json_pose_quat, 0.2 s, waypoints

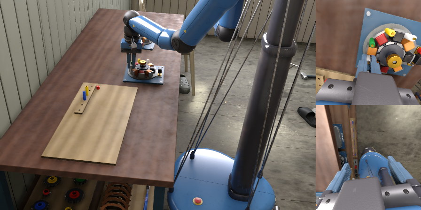R 178 -493 108, 0 0 -100, -94 -33 0, 94. L 492 -89 59, 1 0 -100, -98 -19 -1, 11. Base. Camera 111 1288 783, 14 -82 -55, -98 -21 5
{"right": {"position": [0.178, -0.493, 0.108], "rotation": [0.001, -0.815, 0.580, 0.001], "gripper": 0.094}, "left": {"position": [0.492, -0.089, 0.059], "rotation": [0.003, -0.773, 0.635, -0.001], "gripper": 0.011}, "base": [0.000, 0.000, 0.000]}

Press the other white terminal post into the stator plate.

{"left": {"position": [0.493, -0.089, 0.050], "rotation": [0.002, -0.773, 0.635, -0.002], "gripper": 0.000}}
